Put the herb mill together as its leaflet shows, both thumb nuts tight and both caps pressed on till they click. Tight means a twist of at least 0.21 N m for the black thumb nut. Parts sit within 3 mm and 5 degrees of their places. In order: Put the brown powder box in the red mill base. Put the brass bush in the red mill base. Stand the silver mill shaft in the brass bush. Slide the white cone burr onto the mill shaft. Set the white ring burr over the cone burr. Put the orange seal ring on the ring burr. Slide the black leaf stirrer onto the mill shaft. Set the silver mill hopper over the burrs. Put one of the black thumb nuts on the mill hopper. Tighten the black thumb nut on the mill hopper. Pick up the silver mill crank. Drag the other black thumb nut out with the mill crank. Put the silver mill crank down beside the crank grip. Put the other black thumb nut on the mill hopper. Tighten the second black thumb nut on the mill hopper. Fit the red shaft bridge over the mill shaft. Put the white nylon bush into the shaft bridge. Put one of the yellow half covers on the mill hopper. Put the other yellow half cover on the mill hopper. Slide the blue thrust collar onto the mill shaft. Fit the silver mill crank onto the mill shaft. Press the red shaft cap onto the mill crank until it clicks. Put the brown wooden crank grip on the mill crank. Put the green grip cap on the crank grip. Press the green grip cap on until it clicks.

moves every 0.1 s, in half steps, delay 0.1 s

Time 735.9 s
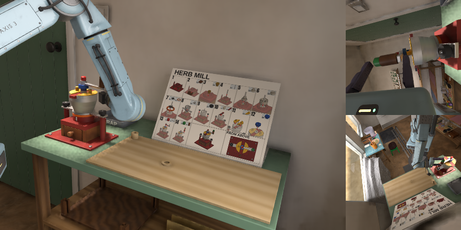C518 R445557490445500583500600500072e435487435

R523474422
R516466419
R509470434
R506478456
R505490479
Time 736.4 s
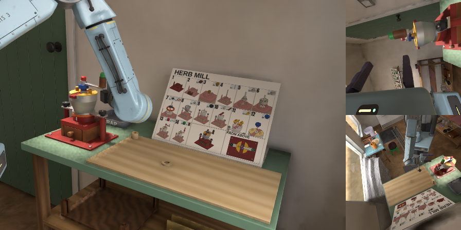C518 R451551472445500583500600500072e440479420

hold
hold
R498500501
hold
hold
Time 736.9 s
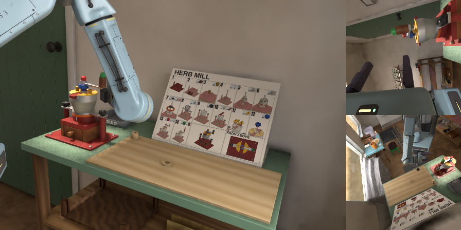C518 R451549468444500583500600500072e440478418

hold
hold
hold
hold
hold
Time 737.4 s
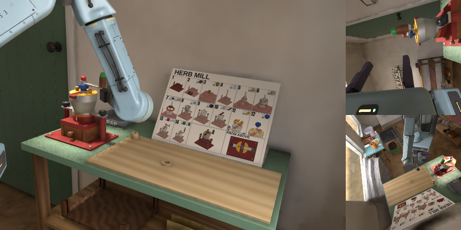C518 R451549468444500583500600500072e440478418

done
